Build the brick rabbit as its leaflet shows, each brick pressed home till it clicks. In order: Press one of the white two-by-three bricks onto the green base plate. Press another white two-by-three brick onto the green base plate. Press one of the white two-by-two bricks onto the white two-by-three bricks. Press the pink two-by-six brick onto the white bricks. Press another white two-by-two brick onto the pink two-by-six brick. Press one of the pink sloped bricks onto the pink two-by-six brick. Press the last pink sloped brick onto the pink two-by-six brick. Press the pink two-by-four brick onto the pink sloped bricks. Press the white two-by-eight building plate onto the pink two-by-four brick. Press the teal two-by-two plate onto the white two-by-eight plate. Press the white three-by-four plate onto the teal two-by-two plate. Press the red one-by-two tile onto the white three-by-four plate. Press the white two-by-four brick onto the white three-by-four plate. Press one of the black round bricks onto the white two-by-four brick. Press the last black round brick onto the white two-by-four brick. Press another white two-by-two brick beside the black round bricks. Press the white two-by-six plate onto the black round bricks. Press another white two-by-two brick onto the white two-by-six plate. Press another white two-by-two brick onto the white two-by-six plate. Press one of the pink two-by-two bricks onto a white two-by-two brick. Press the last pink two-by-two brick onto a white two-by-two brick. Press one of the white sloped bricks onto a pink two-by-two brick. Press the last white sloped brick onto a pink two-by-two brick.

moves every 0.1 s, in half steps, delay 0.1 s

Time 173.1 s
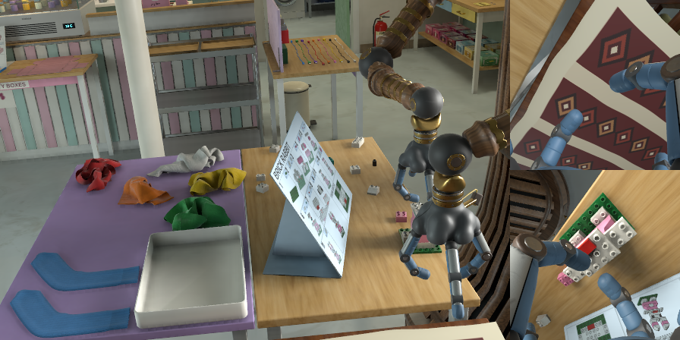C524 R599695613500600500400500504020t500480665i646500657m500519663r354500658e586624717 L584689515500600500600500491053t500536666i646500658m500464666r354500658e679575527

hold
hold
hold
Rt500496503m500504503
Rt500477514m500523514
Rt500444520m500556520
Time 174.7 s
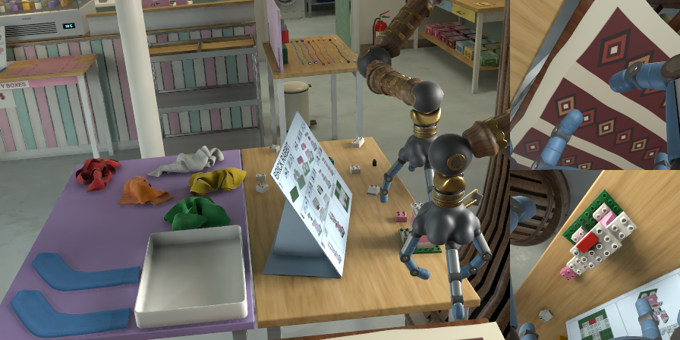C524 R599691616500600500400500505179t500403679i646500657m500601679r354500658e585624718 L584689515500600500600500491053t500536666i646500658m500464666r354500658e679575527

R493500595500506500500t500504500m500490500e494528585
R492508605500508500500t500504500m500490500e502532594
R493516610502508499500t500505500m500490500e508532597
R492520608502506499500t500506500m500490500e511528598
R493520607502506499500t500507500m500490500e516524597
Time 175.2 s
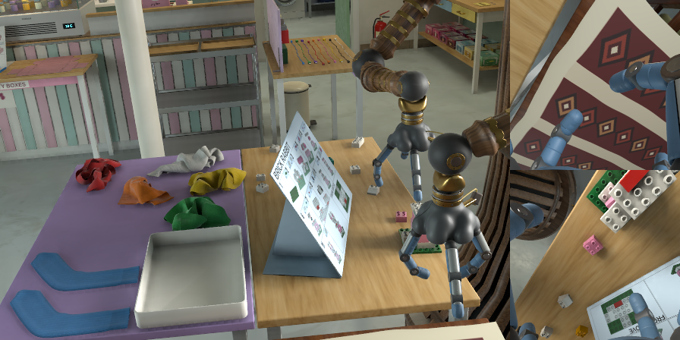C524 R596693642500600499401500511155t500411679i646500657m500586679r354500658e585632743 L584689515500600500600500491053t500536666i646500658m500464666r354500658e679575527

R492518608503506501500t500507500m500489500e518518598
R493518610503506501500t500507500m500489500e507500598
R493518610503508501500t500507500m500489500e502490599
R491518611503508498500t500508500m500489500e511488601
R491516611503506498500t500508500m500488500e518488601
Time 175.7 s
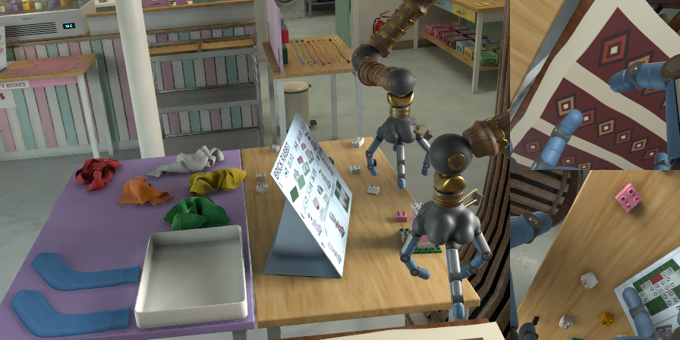C524 R594698671500600498401500517127t500422679i646500657m500569679r354500658e589635774 L584689515500600500600500491053t500536666i646500658m500464666r354500658e679575527

R491514611502506499500t500508500m500488500e521482601
R491514611502508499500t500509500m500488500e522476600
R491512611502508499500t500512500m500487500e526472598
R491512611503508501500t500512499m500487499e529466596
R491512611504508499500t500512499m500487499e532462594
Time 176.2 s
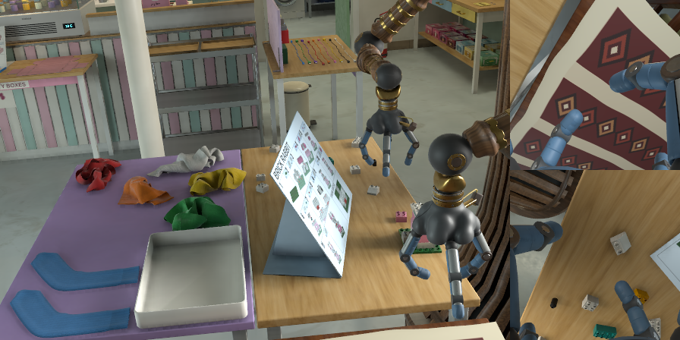C524 R592702702500600499403500524094t500438679i646500657m500551679r354500658e596629804 L584689515500600500600500491053t500536666i646500658m500464666r354500658e679576527

R491512611502506499500t500512500m500494500e536458591
R492512608502506499500t500511500m500495500e539454589
R492512608502508499500t500511500e545452583
R492512608502508499500t500503499i499500501m500492498r501500501e548450581
R493512610500506500500t500512496i494500505m500479492r505500504e550448577
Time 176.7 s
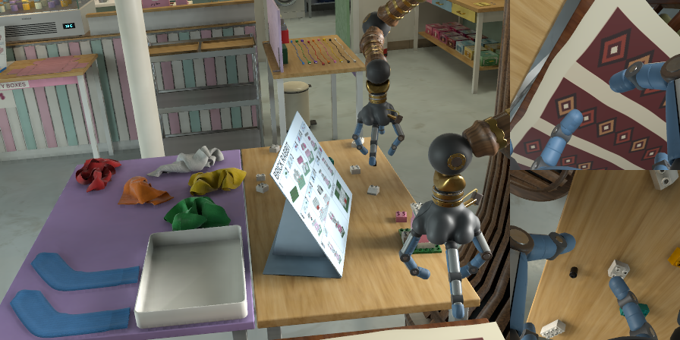C524 R589705731500600499405500530065t500456679i646500657m500541679r354500658e608617830 L584689515500600500600500491053t500536666i646500658m500464666r354500658e679575527

R493510610500506500500t500503500i501500500m500501500r500500499
R493510610502508499500t500507499i499500501m500494498r501500501
R492510608502508499500t500497502i503500497m500512504r497500497
R492508608500506500500e556444552
R492506608500506500500e549442547
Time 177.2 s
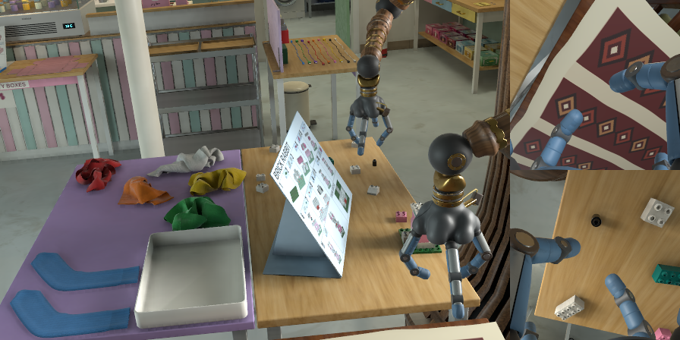C524 R587708761500600500407500536054t500461678i645500658m500535677r356500659e624603850 L584689515500600500600500491053t500536666i646500658m500464666r354500658e679576527

R493508610500508500500t500499501m500503501e550446539
R492510608500508500500r499500500e548450533
R492510605500508500500
R493510595500506500500
R494512578500504500500
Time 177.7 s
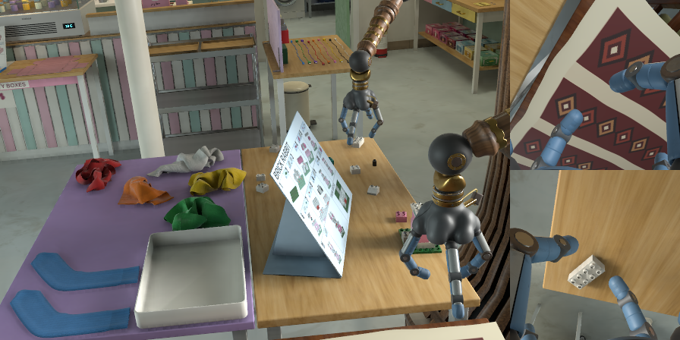C524 R584711791500600499410501543062t500459679i646500657m500541679r353500657e639588861 L584689515500600500600500491053t500536666i646500658m500464666r354500658e678576527

R497514554500504500500
R499516532
R500512514
hold
hold
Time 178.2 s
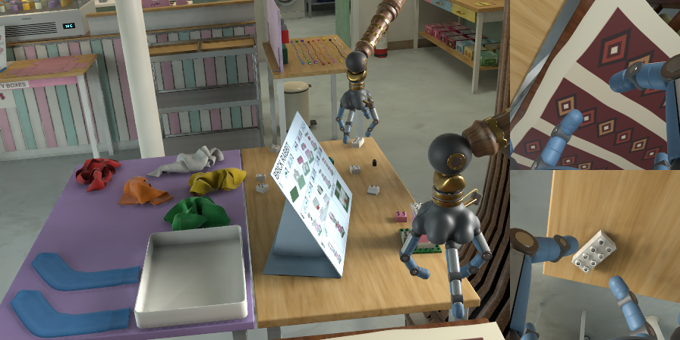C524 R583714801500600499410501544062t500459679i646500657m500541679r354500658e644585863 L584689515500600500600500491053t500536666i646500658m500464666r354500658e678576527

hold
hold
R504510502503500501500t500503500m500497500
R505522504t500505500m500495500e492512495
R503528505t500505500m500495500e491514494
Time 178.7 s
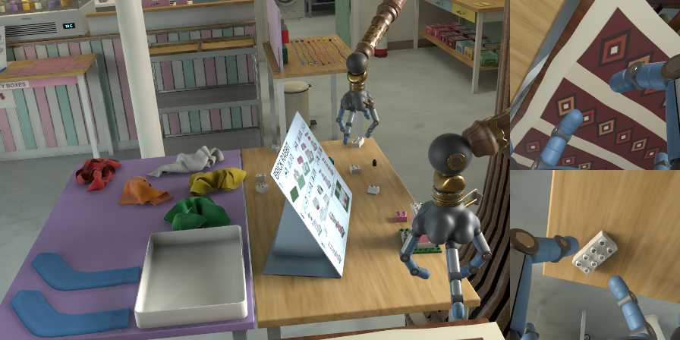C524 R584716801500600500410500544059t500461679i646500657m500539679r354500658e644586862 L584689515500600500600500491053t500536666i646500658m500464666r354500658e678576527

R502528503t500505500m500495500
R503522501t500505500m500495500
R503514501t500505500m500495500
Rt500505500m500495500
Rt500505500m500495500
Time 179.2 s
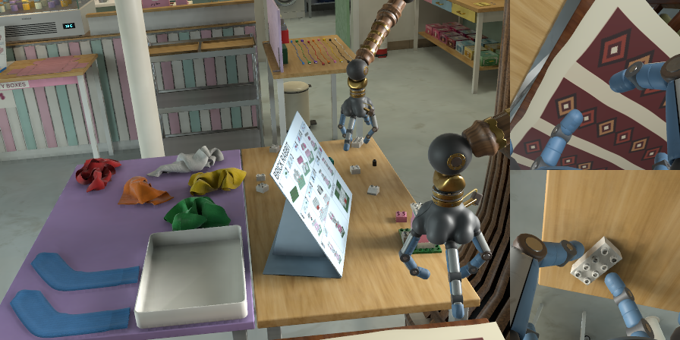C524 R584722802500600500410500544043t500469679i646500657m500532679r354500658e643589861 L584689515500600500600500491053t500536666i646500658m500464666r354500658e678576527

R501500502t500505500m500495500
Rt500505500m500495500
Rt500505500m500494500
Rt500505500m500494500
Rt500501499m500499499
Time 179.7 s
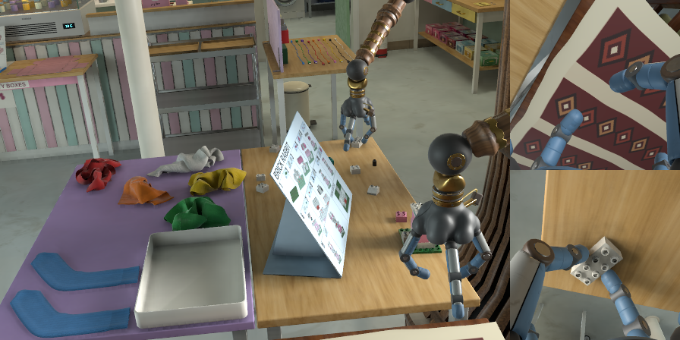C524 R584722802500600500410500544029t500476679i646500657m500525680r354500658e643590861 L584689515500600500600500491053t500536666i646500658m500464666r354500658e678576527

Rt500505497i498500502m500492496r501500501
Rt500510494i496500504m500486492r505500504
Rt500513493i492500506m500482490r509500508
R502496499t500512494i492500506
R503484491i492500506r508500506
R504472476500498500500i492500505r508500506
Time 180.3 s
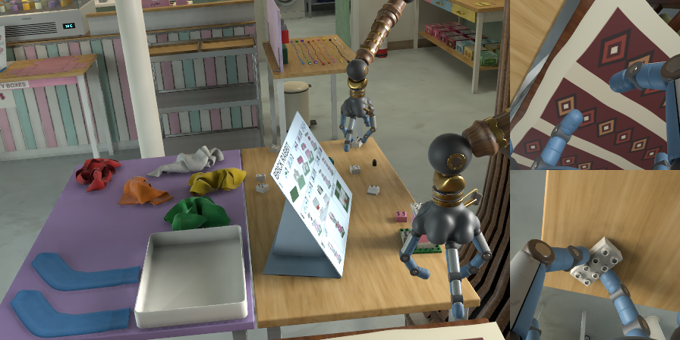C524 R584722802500600500410500544026t500478678i640500662m500523678r360500663e643589861 L584689515500600500600500491053t500536666i646500658m500464666r354500658e678576527

R504468445500496500500i492500505r508500506
R505472416500494500500i492500505r508500505e464520485
R507480400500494500500i493500504r504500502e451532477
R508486395500494500500i494500504r501500501
R508488392500494500500i494500504r504500502
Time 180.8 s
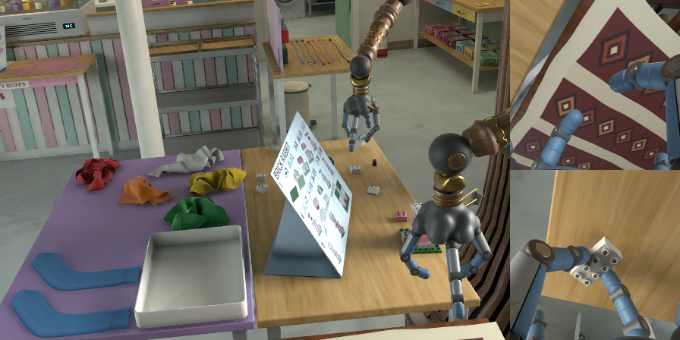C524 R585715784500600500409500541026t500478678i627500670m500523678r373500672e637593858 L584689515500600500600500491053t500536666i646500658m500464666r354500658e678576527

R509490394500494500500i494500503
R509492394500492500500i493500504r503500501e441552450
R509490394500492500500i493500503r503500501e438552445
R508490395498494501500r504500502e441552438
R507488393498494501500r506500503
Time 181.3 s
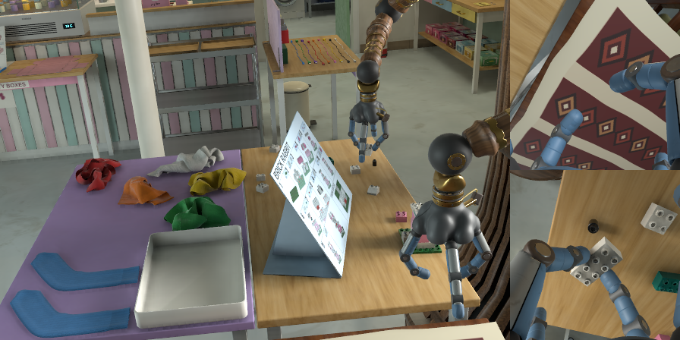C524 R587712754500600501406500535026t500478678i618500676m500523678r377500674e622608845 L584689515500600500600500491053t500536666i646500658m500464666r354500658e678576527

R509486394498494501500
R509486394500494500500
R509486394500492500500r503500501
R509486396498492501500e449544411
R509486396498494501500e454540408
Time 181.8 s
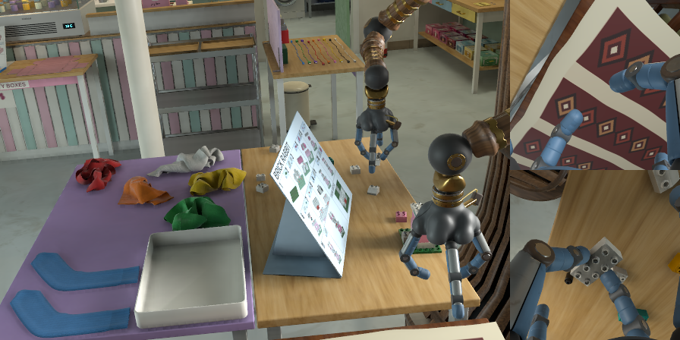C524 R588708724500600501404500529026t500478678i615500677m500523678r383500677e607623824 L584689515500600500600500491053t500536666i646500658m500464666r354500658e678576527

R508486395498494501500e461540404
R509486396498494501500e467538398
R510484395498492501500e471534397
R510484395498492501500e473530393
R509486396498494501500e475524392
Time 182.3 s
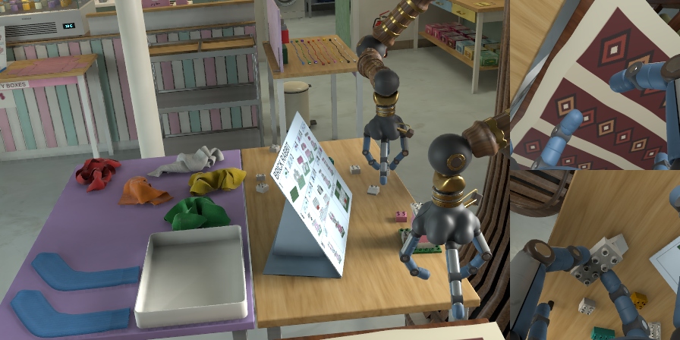C524 R590705697500600501403500524026t500478678i615500677m500523678r385500677e596633797 L584689515500600500600500491053t500536666i646500658m500464666r354500658e678576527

R508484395498494501500e476516394
R508482395497492502500e478508393
R509482396497492502500e478500393
R510482395497494502500e478492393
R510480395497494502500e479486392
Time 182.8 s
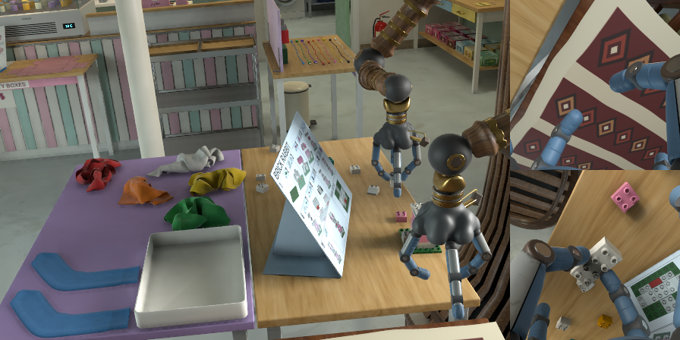C524 R592700664501600501401500516026t500478678i615500677m500523678r385500677e590637767 L584689515500600500600500491053t500536666i646500658m500464666r354500658e679576527

R509478396497492502500e481478393
R509476396497492502500e483472394
R509476396497492502500e486466394
R509478396496494501500e490464397
R508480402496494501500e494464403
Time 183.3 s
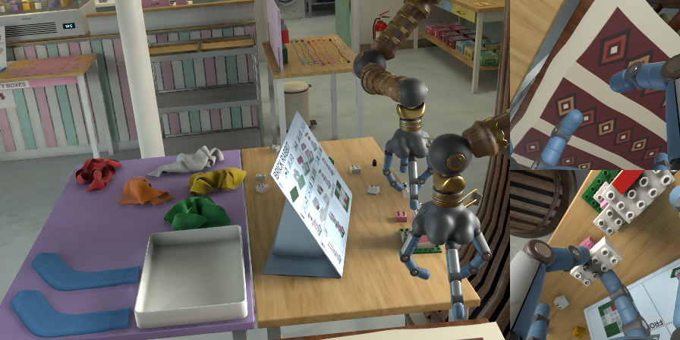C524 R595695634500600502400500509026t500478678i615500677m500523678r385500677e585631737 L584689515500600500600500491053t500536666i646500658m500464666r354500658e679575527

R507488419497494502500e501468418
R504498437497496502500e506474436
R500506464496496501500
R500510486496498501500
R498506497
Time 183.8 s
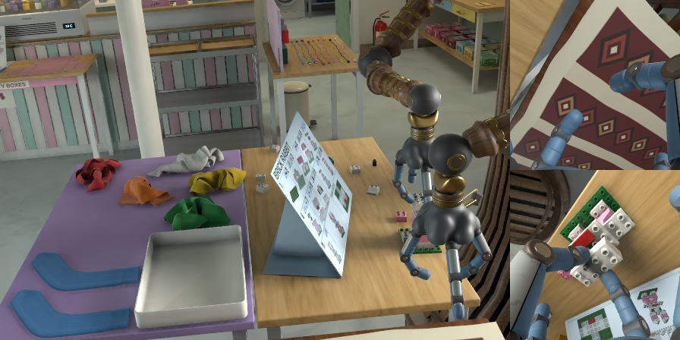C524 R597694614500600501400500505026t500478678i615500677m500523678r385500677e586624717 L584689515500600500600500491053t500536666i646500658m500464666r354500658e679575527

hold
hold
hold
R502500503
R505502504
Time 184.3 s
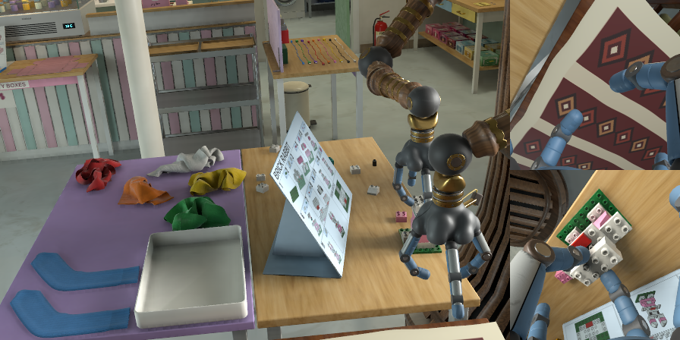C524 R597695613500600500400500505026t500478678i615500677m500523678r385500677e586624717 L584689515500600500600500491053t500536666i646500658m500464666r354500658e679575527

R505502504
R505502504
R506502501
R506502501
hold
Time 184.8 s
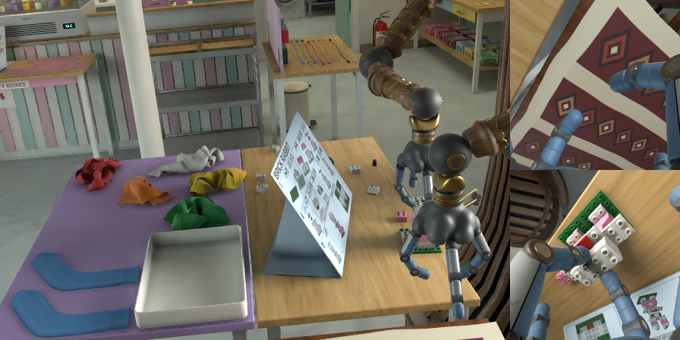C524 R598696613500600500400500505026t500478678i615500677m500523678r385500677e586625718 L584689515500600500600500491053t500536666i646500658m500464666r354500658e679575527

R503500505
hold
R501500502
R501502502
R501502502
hold
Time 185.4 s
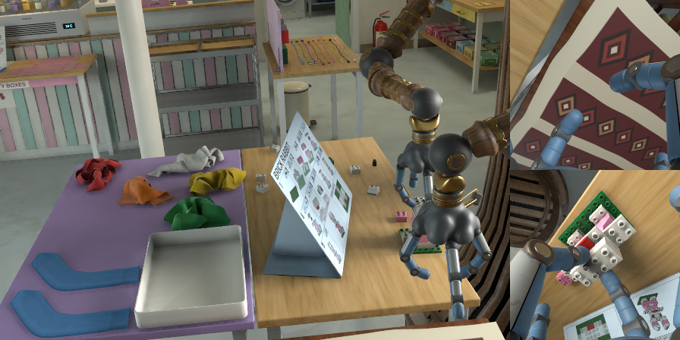C524 R598696613500600500400500505026t500478678i615500677m500523678r385500677e587625718 L584689515500600500600500491053t500536666i646500658m500464666r354500658e679575527

hold
R501508502t500520488i504500499m500473484r496500498
R501512502t500529481m500460472
R502514503t500530480i501500500m500459470r498500499
R499518503i498500501r501500500
R499522503r502500501
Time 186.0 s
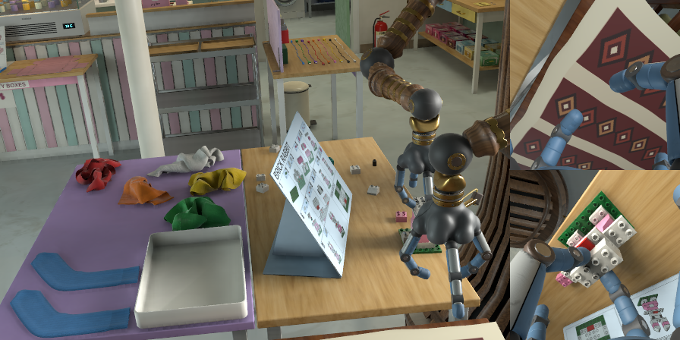C524 R598697613500600500400500505024t500479677i618500676m500523677r382500676e587625718 L584689515500600500600500491053t500536666i646500658m500464666r354500658e679575527

R501520504i498500501m500458469
R499522503
R499520503
R501510504
R501500504
R501498504
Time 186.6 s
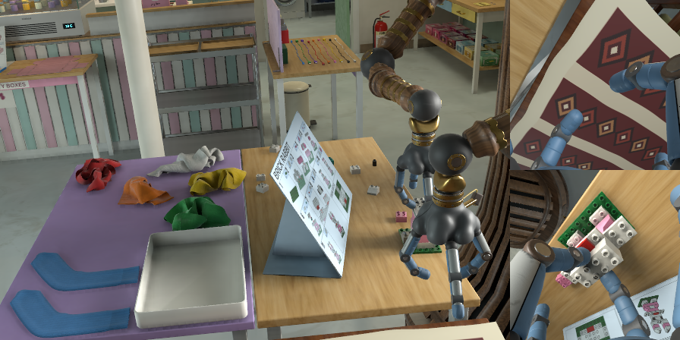C524 R598697613500600500400500505024t500479677i616500677m500523677r384500677e587625718 L584689515500600500600500491053t500536666i646500658m500464666r354500658e678576527

hold
hold
hold
hold
hold
R501510502
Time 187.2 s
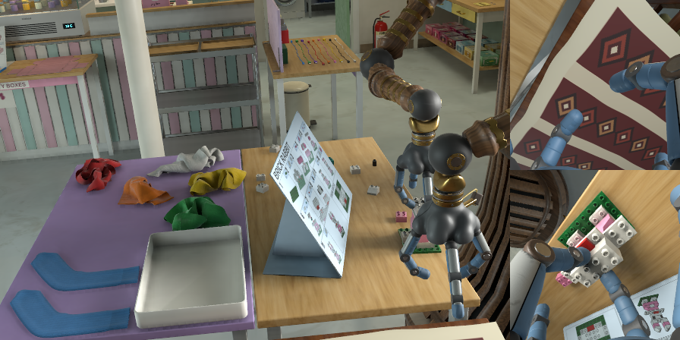C524 R598697614500600500400500505024t500479677i616500677m500523678r384500677e587626718 L584689515500600500600500491053t500536666i646500658m500464666r354500658e679575527

R501520502e501498490
R501526502
R501530502
hold
R501528502
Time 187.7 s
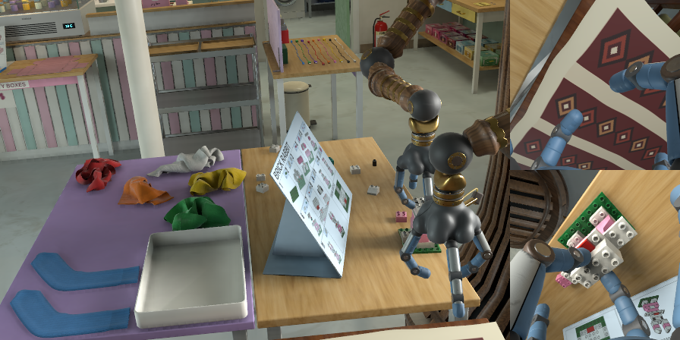C524 R598697614501600500400501505024t500480676i616500677m500524678r384500677e587625718 L584689515500600500600500491053t500536666i646500658m500464666r354500658e678575527

R501516502
R501502502
R501500502
hold
hold
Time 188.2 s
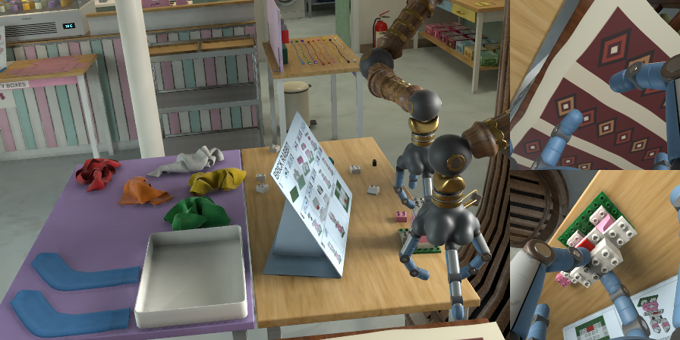C524 R597697613500600500400500505024t500479677i616500677m500523678r384500677e587625717 L584689515500600500600500491053t500536666i646500658m500464666r354500658e678576527

hold
R502500503t500522486m500466478r501500500
R501498502t500508496m500487494r501500500
Rt500499500m499500500r499500500
R499496503t500499500m500501500r499500500
R500484507t500499499m500502499
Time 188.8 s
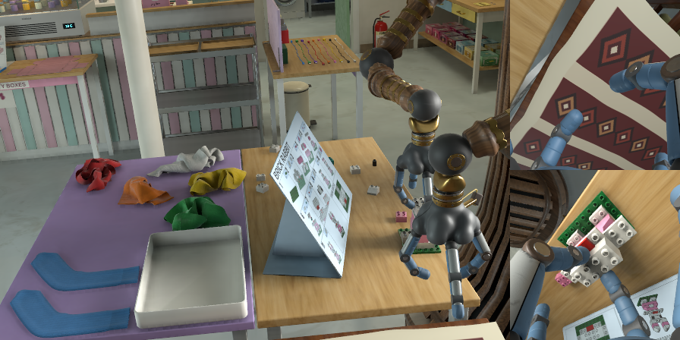C524 R597697613500600500400500505028t500477678i616500677m500525678r384500677e587625717 L584689515500600500600500491053t500536666i646500658m500464666r354500658e679575527

R501470516t500499499m500502499
R500466540t500494500i505500497m500505500r495500497e485498529
R497472569500498500500t500493501i516500491m500506501r484500491e483508554
R495486591t500494501i520500488m500505501r483500490e488520577
R495498606502498499500t500496501i520500488r484500490e496526589
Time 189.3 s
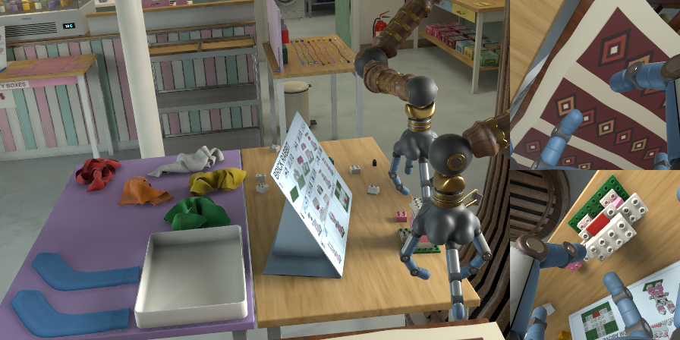C524 R596690624500600499400500504040t500471678i626500672m500530678r374500672e584626726 L584689515500600500600500491053t500536666i646500658m500464666r354500658e679575527

R496506610i515500489r487500491e502526594
R496508610503498501500m500501500r489500492e506522597
R496512610i505500495r492500494e508518597
R496512610503498498500r495500496e511512598
R496514610503498498500e512508599
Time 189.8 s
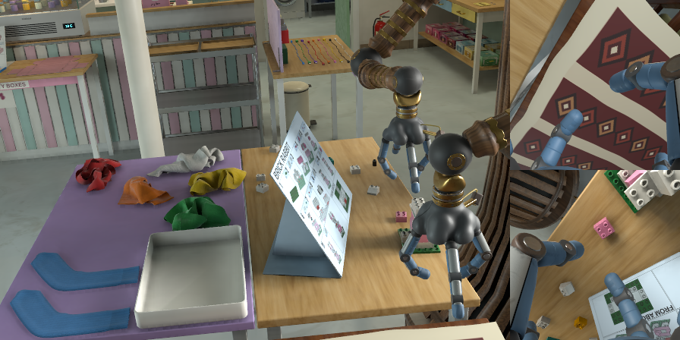C524 R595692654499600499400499502045t500468679i644500659m500532679r355500659e585633755 L584689515500600500600500491053t500536666i646500658m500464666r354500658e679575527

R496518610503498501500i501500499e515502600
R496520610503496501500i501500500e515494600
R495520609i501500500e515486600
R495522609503498498500e517480599
R495524609503498498500e520474599
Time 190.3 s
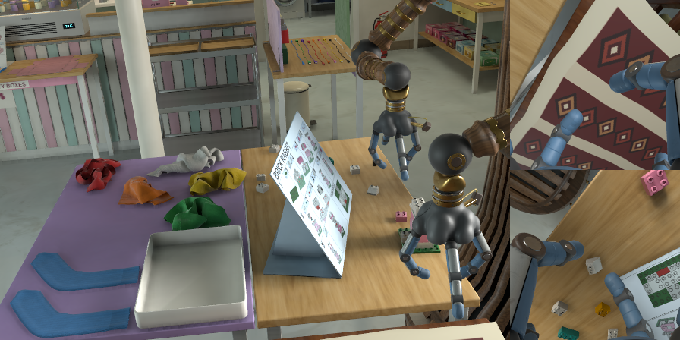C524 R593697683499600499400499500045t500468679i647500657m500532679r354500658e590633785 L584689515500600500600500491053t500536666i646500658m500464666r354500658e679575527

R496524610e521468598
R497524609502498499500e523464597
R495524609502496499500e526458595
R493522607e530454590
R495522606502498499500e532452586
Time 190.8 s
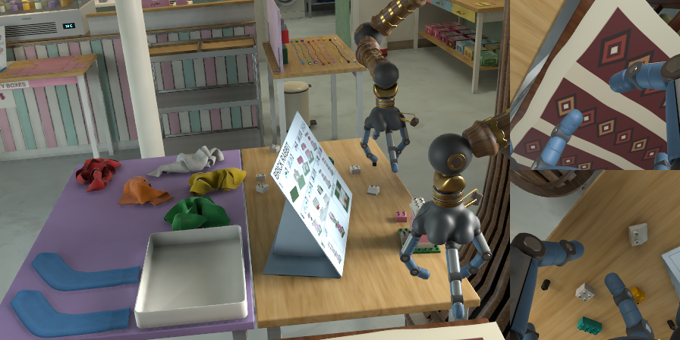C524 R592703713500600499400500497045t500468679i646500658m500532679r354500658e597624814 L584689515500600500600500491053t500536666i646500658m500464666r354500658e679576527

R496522608502498499500e536450581
R494522604500498500500e538448576
R495524599500498500500
R497524583502498499500
R497522564502498499500
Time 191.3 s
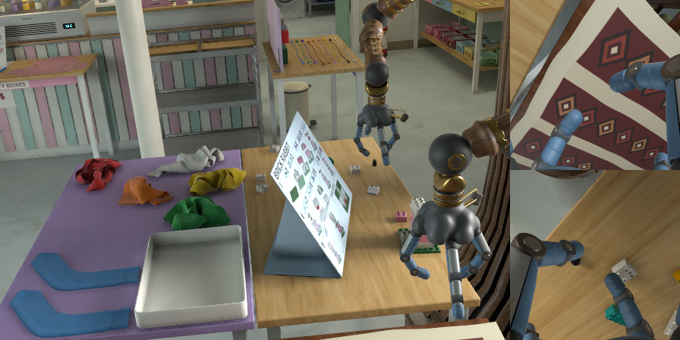C524 R590710741500600500400500495045t500468679i646500658m500532679r354500658e609609837 L584689515500600500600500491053t500536666i646500658m500464666r354500658e679576527

R498520542
R500516522
R501508509
R502502503
hold
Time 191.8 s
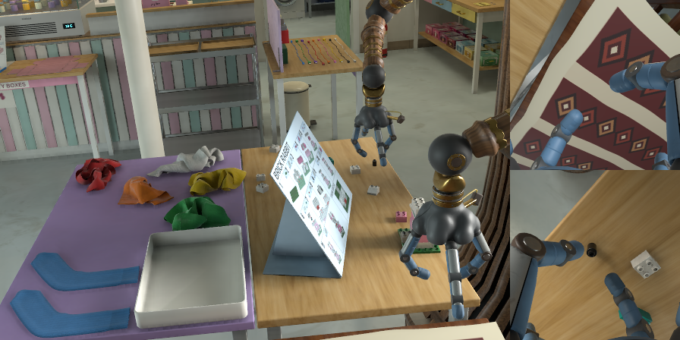C524 R590714748500600500400500494045t500468679i646500658m500532679r354500658e613606842 L584689515500600500600500491053t500536666i646500658m500464666r354500658e678576527

hold
R505504504t500504500m500495500
R508512505498500501500
R507520503t500504500
R505524504t500504500m500495500
R502526503t500504500m500495500
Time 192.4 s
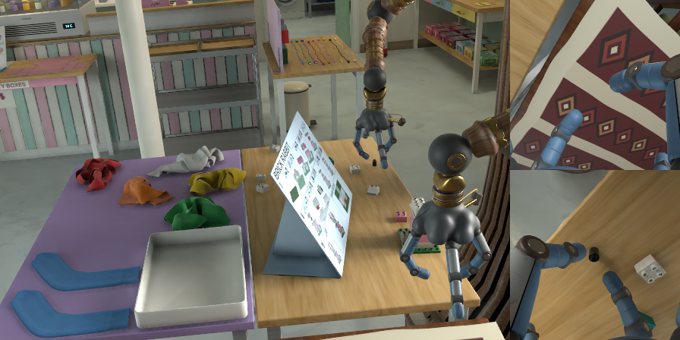C524 R591718749500600500400500494036t500472679i646500658m500528679r354500658e615607843 L584689515500600500600500491053t500536666i646500658m500464666r354500658e678576527

R502526503t500504500m500495500
R501520502t500504500m500495500
R503512501t500504500m500495500
R503506501t500504500m500495500
Rt500504500m500495500
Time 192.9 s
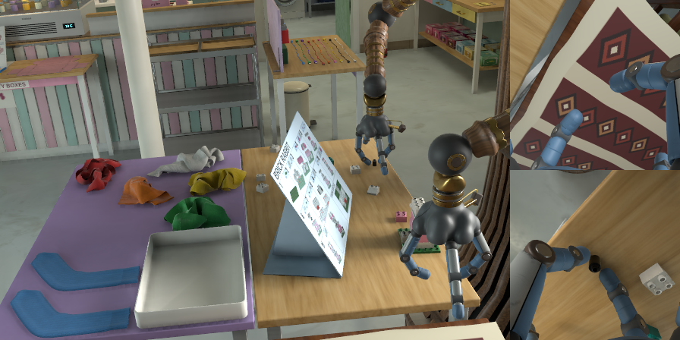C524 R591723749500600500400500494022t500479679i646500658m500521679r354500658e615610841 L584689515500600500600500491053t500536666i646500658m500464666r354500658e678576527

Rt500504500m500494500
Rt500505500m500494500
Rt500505500m500494499
Rt500501499m500497498
Rt500504497i498500502m500492495r502500502
